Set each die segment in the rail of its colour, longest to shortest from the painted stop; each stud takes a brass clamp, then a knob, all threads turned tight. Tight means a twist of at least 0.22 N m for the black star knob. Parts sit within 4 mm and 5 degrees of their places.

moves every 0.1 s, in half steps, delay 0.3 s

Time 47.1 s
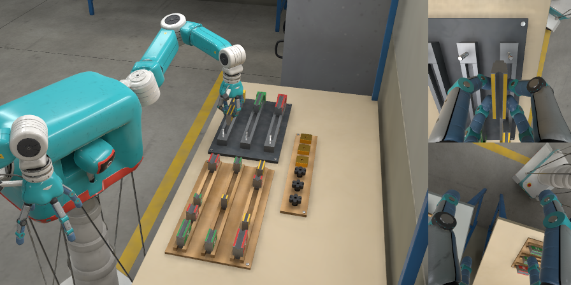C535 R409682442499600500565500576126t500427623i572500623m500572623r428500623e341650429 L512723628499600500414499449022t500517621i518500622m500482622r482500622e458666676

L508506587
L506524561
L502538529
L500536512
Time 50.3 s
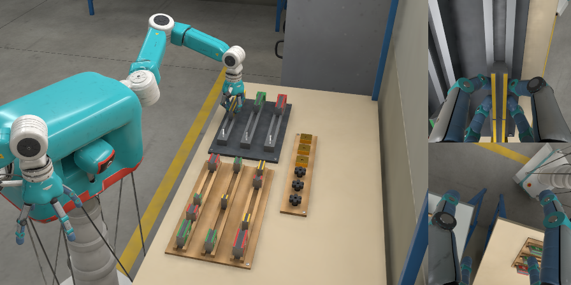C535 R409682442499600500565500576126t500427623i572500623m500572623r428500623e341650429 L515738655500600500414500449022t500517621i518500622m500482622r482500622e448667678

Lt500478487i465499473m501536472r534499474
Li465499473m501536472r534499474
L500500507i465499473m501536472r534499474
L502500511i465499473m501536472r534499474
Li465499473m501536472r534499474
Li465499473m501536472r534499474
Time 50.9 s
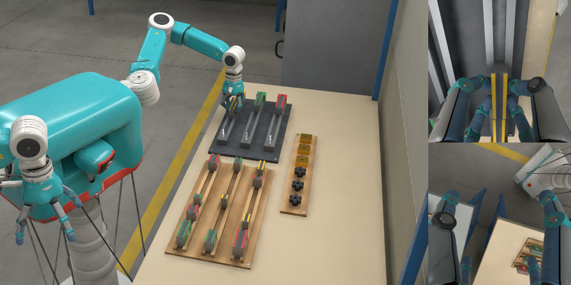C535 R409683442499600500565500576126t500427623i572500623m500572623r428500623e341650429 L515738655500600500414500449022t500517621i518500622m500482622r482500622e448666678

Li465499473m501536472r534499474
Li465499473m501536472r534499474
L500502512t500482490i470499480m501530479r529499480
Lt500493497i487499494m500513494r512499494
L502500511t500501500i501500500m500499500r499500500
Lt500502500i502500500m500498500r498500500
L501498509t500502500i503500500m500497500r497500500
L499494506t500503500i503500500m500496500r496500500
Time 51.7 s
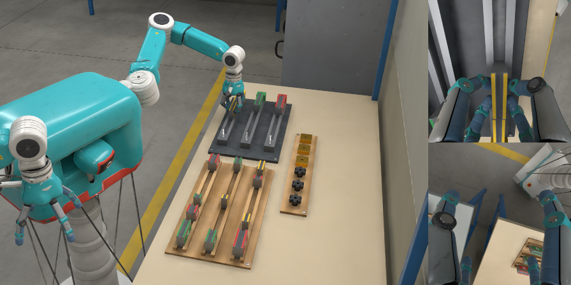C535 R409683442499600500565500576126t500427623i572500623m500572623r428500623e341650429 L515738655500600500414500450023t500518622i519500622m500481622r482500622e448666678

L499490503t500512500i512500500m500487500r487500500
L498476501t500515501i516500500m500483500r485500501
L499462498t500511501i512500500m500488500r488500501
L495458477i506500500m500494500
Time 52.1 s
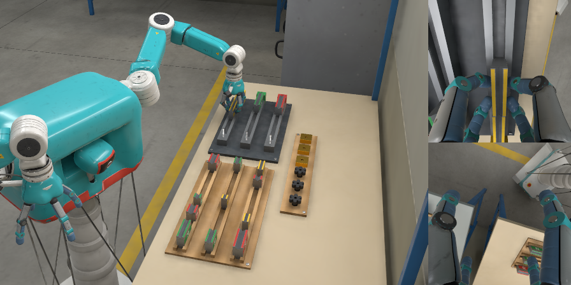C535 R409682442499600500565500576126t500427623i572500623m500572623r428500623e341650429 L515738656500600500414500449032t500522622i523500623m500477623r478500622e448666678

L493460452m500499500
L490474425t500501500e518500498
L487488406e531502497
L486496397e542498492
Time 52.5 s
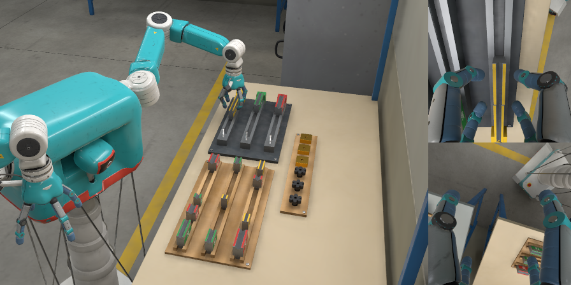C535 R409682442499600500565500576126t500427623i572500623m500572623r428500623e341650429 L514731653500600500414500449058t500535623i536500623m500464623r465500623e447665677

L485498395e552496488
L484498397e561498485
L485498398
L485498398
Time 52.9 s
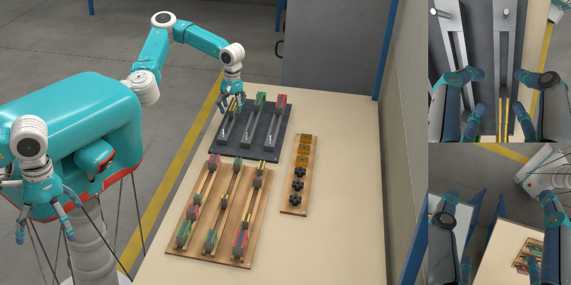C535 R409683442499600500565500576126t500427623i572500623m500572623r428500623e341650429 L512728632500600501414500449058t500536623i536500623m500464623r464500623e457665675

L484498397
L481498396
L479498397
L478498398
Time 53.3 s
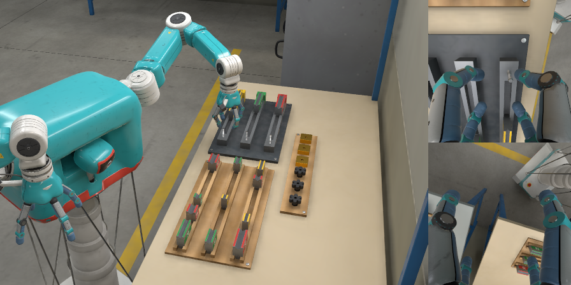C535 R409682442499600500565500576126t500427623i572500623m500572623r428500623e341650429 L508728609500600501414500450058t500536623i536500623m500464623r464500623e473664669

L476498399
L474496400
L471496400
L470498401e563498398
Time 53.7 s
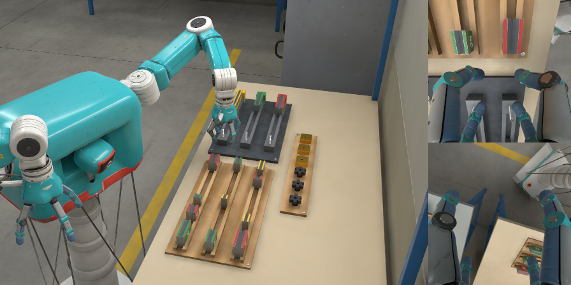C535 R409682442499600500565500576126t500427623i572500623m500572623r428500623e341650429 L504728586500600501414500450058t500536623i536500623m500464623r464500623e493664654

L468498402
L466496403
L466496403498500501500
L468498402
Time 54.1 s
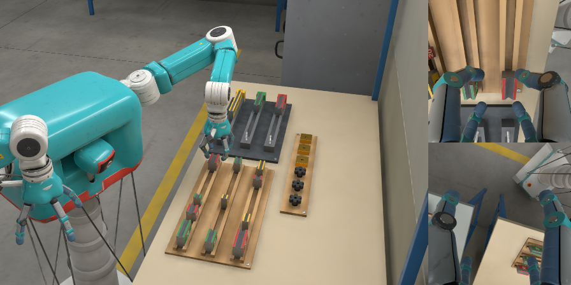C535 R409683442499600500565500576126t500427623i572500623m500572623r428500623e341650429 L497728564500600501414501449058t500536623i536500623m500464623r464500623e508664631

L465498401e514498389
L465496401
L466496403
L468498402
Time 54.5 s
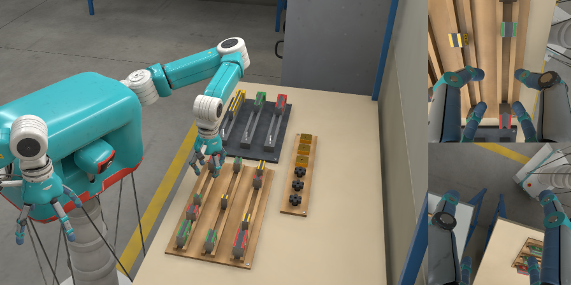C535 R409682442499600500565500576126t500427623i572500623m500572623r428500623e341650429 L490728542500600500414500449058t500536623i536500623m500464623r464500623e513665606

L468498402
L465498401
L466500403
L472508418e467506422
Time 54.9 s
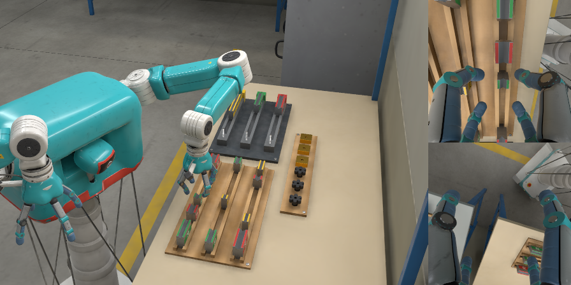C535 R409682442499600500565501576126t500427623i572500623m500572623r428500623e341650429 L483728519500600501414500449058t500536623i536500623m500464623r464500623e511666582

L478516436
L485522458
L490524478
L495516492
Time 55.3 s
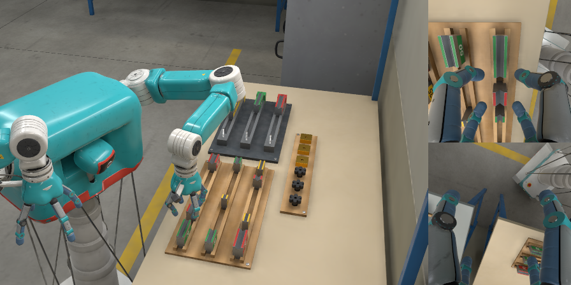C535 R409683442499600500565500576126t500427623i572500623m500572623r428500623e341650429 L477730500500600501414500449058t500536623i536500623m500464623r464500623e504668564

hold
hold
hold
hold
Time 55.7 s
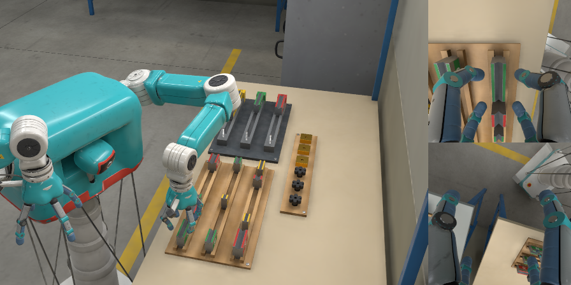C535 R409682442499600500565500576126t500427623i572500623m500572623r428500623e341650429 L475735495500600500414500449058t500536623i536500623m500464623r464500623e502670561

hold
L501508502t500495500i496500500m500504500r505500500
L504518502
L503524501501500502500t500495500i496500500m500504500r505500500
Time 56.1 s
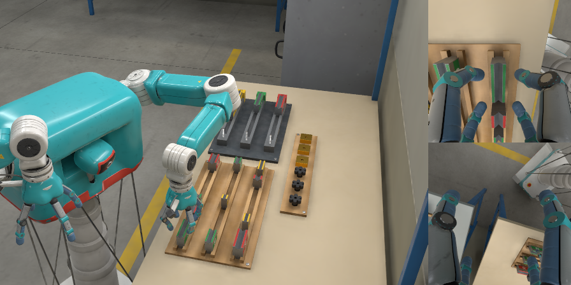C535 R409682442499600500565500576126t500427623i572500623m500572623r428500623e341650429 L475735495500600500414500449058t500536623i536500623m500464623r464500623e503670561

L500526500t500495500i496500500m500504500r505500500
L498520501t500495500i496500500m500504500r505500500
L497512502t500495500i496500500m500504500r505500500
L498506501t500495500i496500500m500504500r505500500
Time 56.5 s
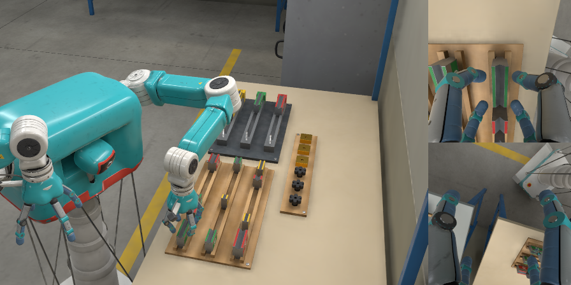C535 R409683442499600500565500576126t500427623i572500623m500572623r428500623e341650429 L476739495499600500414500449049t500530623i532500623m500468623r469500623e503674561

L498500501t500495500i496500500m500504500r505500500
Lt500495500i496500500m500504500r505500500
Lt500500499i496500501m500504501r505500500
Li496500501m500504501r503500500
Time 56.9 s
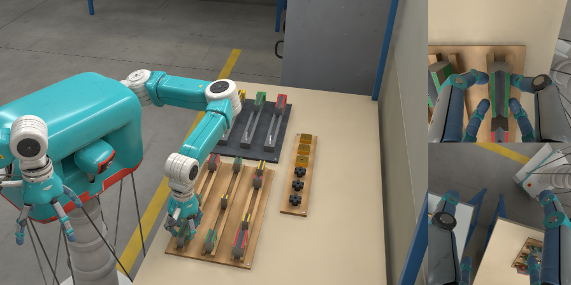C535 R409682442499600500565500576126t500427623i572500623m500572623r428500623e341650429 L475742495499600500414500449039t500525623i528500623m500472623r475500623e503675560

Lt500502500i495500500m500505500r500500499
Lt500500501i498500499m500502499r502500499
Lt500489495i483500492m500516492r518500492
Lt500480490i473500484m500527484r529500484
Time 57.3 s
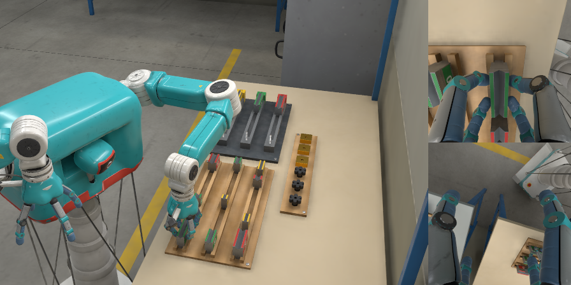C535 R409682442499600500565500576126t500427623i572500623m500572623r428500623e341650429 L475742495499600500414500449035t500524623i524500624m500476624r477500624e503675560

Lt500480489i472500483m500528484r531500482
Lt500482491r529500483
Li473500485
hold
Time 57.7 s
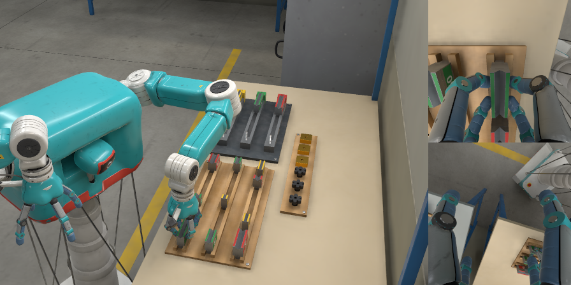C535 R409683442499600500565500576126t500427623i572500623m500572623r428500623e341650429 L475742495499600500414500449029t500521622i521500622m500479622r479500623e503675560

hold
hold
L498494501
hold
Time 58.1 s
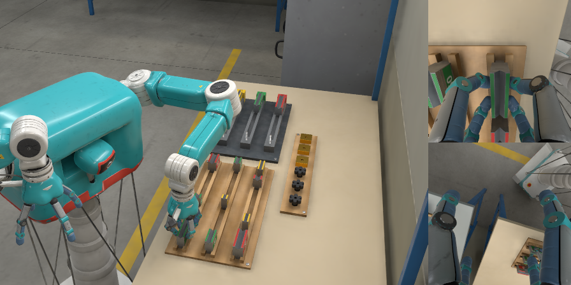C535 R409682442499600500565500576126t500427623i572500623m500572623r428500623e341650429 L475742495499600501414500449028t500521622i521500622m500479622r479500623e503675560

hold
L498480501
L498466501
L497448502
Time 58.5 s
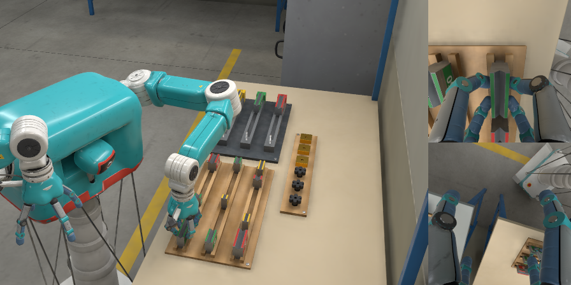C535 R409683442499600500565500576126t500427623i572500623m500572623r428500623e341650429 L475742495499600500414500449028t500521622i521500622m500479622r479500623e503675560

L500434507t500481490i472499482m500528483r531499480
L509426525t500479488i469499479m500531480r534499477
L517432549t500476486i466499476m500534476r537499473
L526452571t500475485i464499474m500536475r538499471
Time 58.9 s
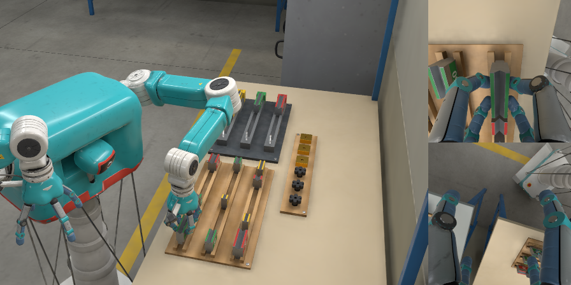C535 R409683442499600500565500576126t500427623i572500623m500572623r428500623e341650429 L475735495499600500414500449028t500521622i521500622m500479622r479500623e503670562

L532476587t500476485i464499474r538499471
L535490596i464499474r538499471e531488597
L535494596e525492598
L535496596e519496600
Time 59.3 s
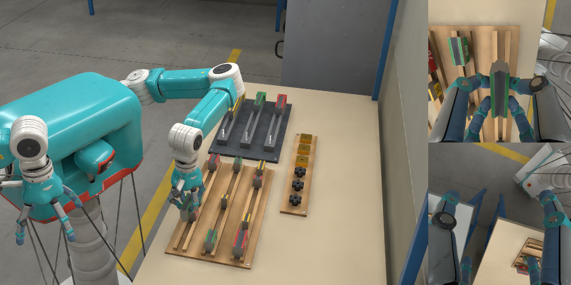C535 R409683442499600500565500576126t500427623i572500623m500572623r428500623e341650429 L480723507499600500414500449028t500520622i521500622m500479622r479500623e509664577

L534496594e511496602
L534494594
L534494594
L535494596
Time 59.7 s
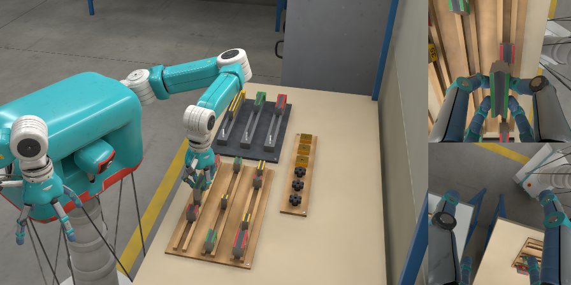C535 R409682442499600500565500576126t500427623i572500623m500572623r428500623e341650429 L488723528499600500414499449028t500520622i521500622m500479622r479500623e513663599

L535496596t500476486i464499474m500536474r538499471
L534494594i464499474r538499471
L534494594i464499474r538499471
L535496596i464498474r538499471
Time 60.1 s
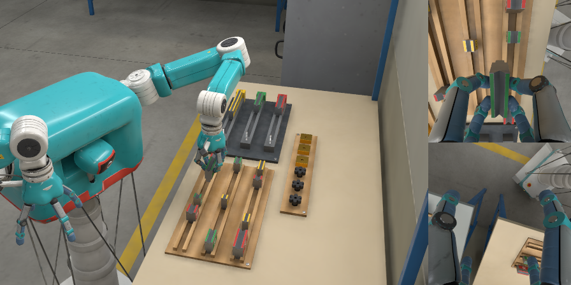C535 R409682442499600500565500576126t500427623i572500623m500572623r428500623e341650429 L496723549499600500414499449028t500520622i521500622m500479622r479500623e510664623

L534496594i464498474r538499470
L534494594i464498474r538498470
L536494593i464498474r538498470
L536494593i464498474r538498470
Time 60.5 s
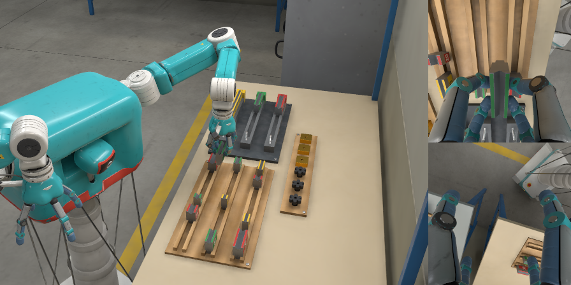C535 R409682442499600500565500576126t500427623i572500623m500572623r428500623e341650429 L505723570499600500414499449028t500520622i521500622m500479622r479500623e500664645

L535494596i464498474r538498470
L534494594t500477486i464498474r538498470
L534494594i464498474r538498470e443502544
L536494593i464498474r538498470
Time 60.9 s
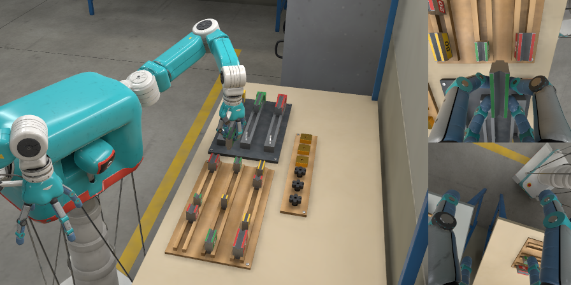C535 R409682442499600500565500576126t500427623i572500623m500572623r428500623e341650429 L513723591499600500414499449028t500520622i521500622m500479622r479500623e486664660

L536494593i464498474r538498470
L535496596i464498474r538498470
L535496596i464498474r538498470
L534494594i464498474r538498470
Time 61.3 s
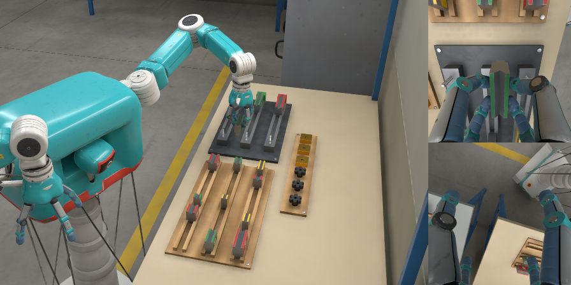C535 R409682442499600500565500576126t500427623i572500623m500572623r428500623e341650429 L521723612499600500414499449028t500520622i521500622m500479622r479500623e474664668

L533494593i464498474r538498470
L534498590i464498474r538498470e488506508
L531508582i464497474r538498469
L521524555i464497474r538498469
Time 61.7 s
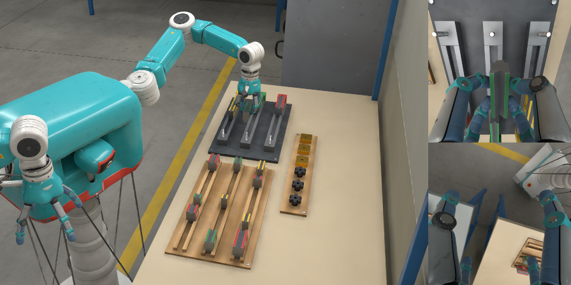C535 R409682442499600500565500576126t500427623i572500623m500572623r428500623e341650429 L529723633498600500414499449028t500520622i521500622m500479622r479500623e468663671

L510538527i464497474r538498469
L503534508i464497475r538497470
L498524501i464497475m500535475r538497470
L497510499i464497475r538497470
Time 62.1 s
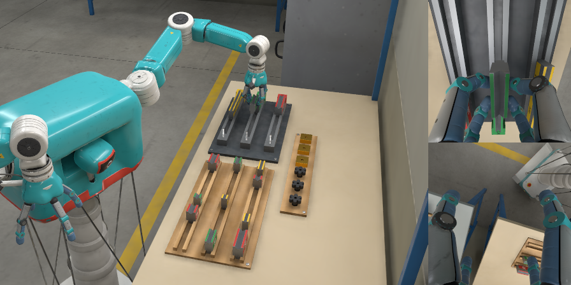C535 R409682442499600500565500576126t500427623i572500623m500572623r428500623e341650429 L535728648498600500414499449028t500520622i521500622m500479622r479500623e468664671

Li464497474m500536474r539497469
Lt500477487i464497474r539497469
Li464497474r538497470
Li464497474r538497470
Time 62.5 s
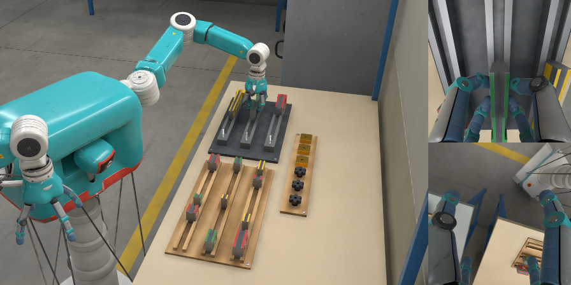C535 R409682442499600500565500576126t500427623i572500623m500572623r428500623e341650429 L535733648498600501414499449028t500520622i521500622m500479622r479500623e469664671

Li464497474r538497470
Li465497475r538497470
L500496500i465497474r538497469
Li464497474r538497469
Li464497474r538497469
Li464497474r538497469
Li464497474r538497469
L498496501499500498500i464497474r538497469
L499500503500500496500i464497474r538497469
L499502503i464497474r539497469
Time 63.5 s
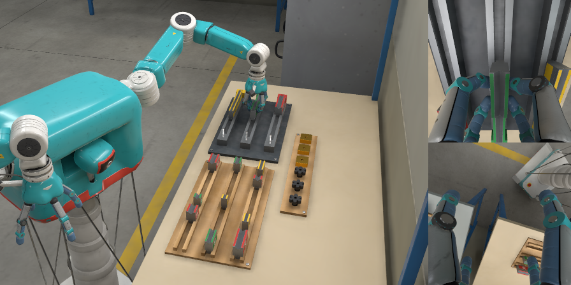C535 R409682442499600500565500576126t500427623i572500623m500572623r428500623e341650429 L535733648498600501414499449028t500520622i521500622m500479622r479500623e469664671

L499504503501500497500t500478487i464497474r539497469
L498506501i464497474r539497469
L498506501i465497474r539497469
L498504501i465496474r539497469
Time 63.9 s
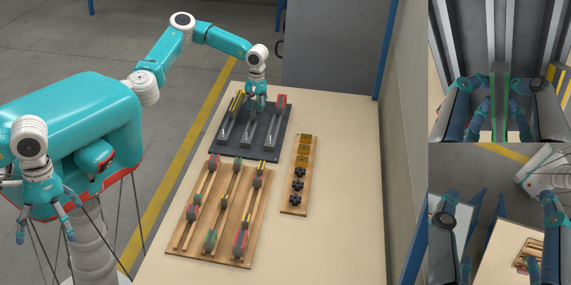C535 R409682442499600500565500576126t500427623i572500623m500572623r428500623e341650429 L535735649501600500414501449028t500520622i521500622m500479622r479500623e468664671

L498504501i465496474r539497468
L499502503i465496474r539497468
L500500504i465496474m500535474r539497468
L500498504i465496474r539497468
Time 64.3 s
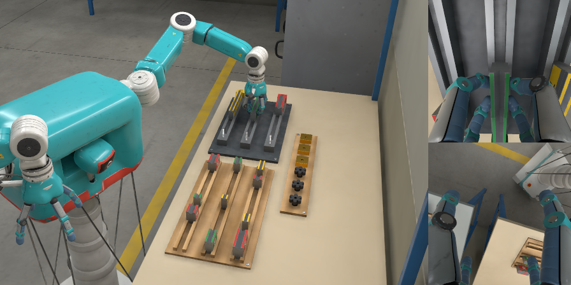C535 R409682442499600500565500576126t500427623i572500623m500572623r428500623e341650429 L535737649501600500414501449028t500520622i521500622m500479622r479500623e468664671

Li464496474r539497468
Li464496474r539497468
Lt500478488i464496474r539497469
Li464496474r539497468
L499498503t500488495i480498490m500520490r523498488
Lt500500499i499500500m500501500r501500500
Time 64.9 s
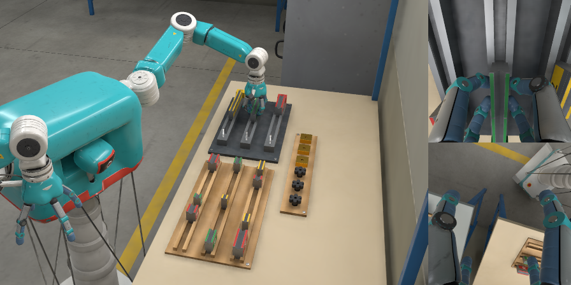C535 R409682442499600500565500576126t500427623i572500623m500572623r428500623e341650429 L535738649501600501414501449029t500521622i521500623m500479623r479500623e469664671

L499496503t500501500i501500500m500499500r499500500
Lt500502500i502500500m500497500r497500500
L499494503t500503500i503500500m500497500r497500500
L498492501t500508500i509500500m500492500r491500500
L498482501t500518500i518500499m500482499r481500499
L498466501t500514501i515500500m500485500r485500500
L498460485m500490500r491500500
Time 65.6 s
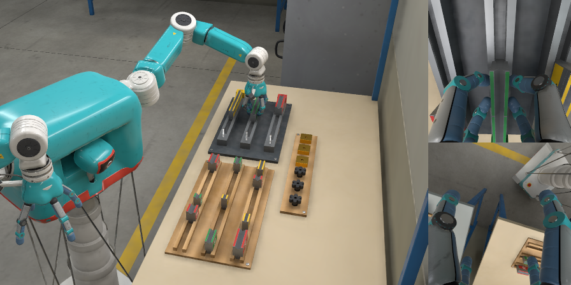C535 R409682442499600500565500576126t500427623i572500623m500572623r428500623e341650429 L535737650501600501414501449038t500526622i526500623m500474623r474500623e468664671

L495462458i503500500e504506500
L492472432
L488484410
L486494400
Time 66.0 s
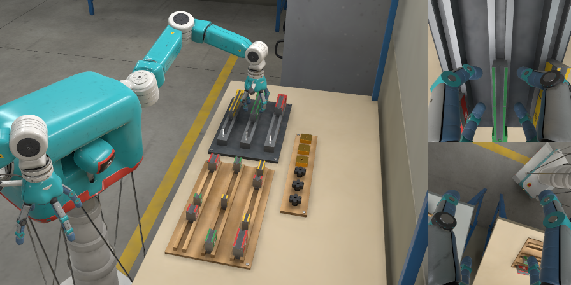C535 R409682442499600500565500576126t500427623i572500623m500572623r428500623e341650429 L535730646501600501414501449066t500540623i540500623m500460623r461500623e468664672

L486498397
L486498397
L485498398498500501500
L485498398
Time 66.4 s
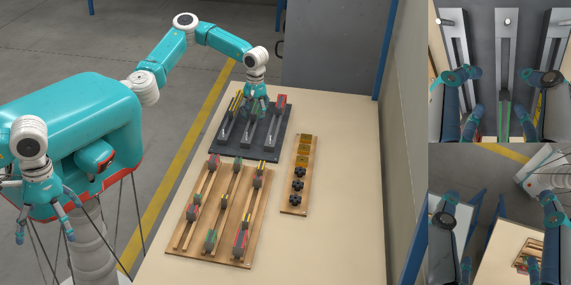C535 R409682442499600500565500576126t500427623i572500623m500572623r428500623e341650429 L532728624501600501414502449067t500540623i540500623m500460623r461500623e475664668

L486496397
L486496397
L487498399
L485498398
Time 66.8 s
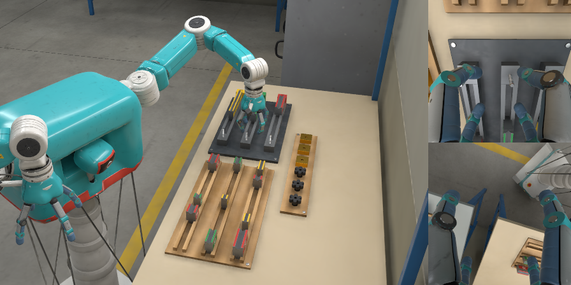C535 R409682442499600500565500576126t500427623i572500623m500572623r428500623e341650429 L529728601501600500414501449067t500540623i540500623m500460623r461500623e487665660

L485496398e556500428
L487496399
L486496397498500501500
L485498398
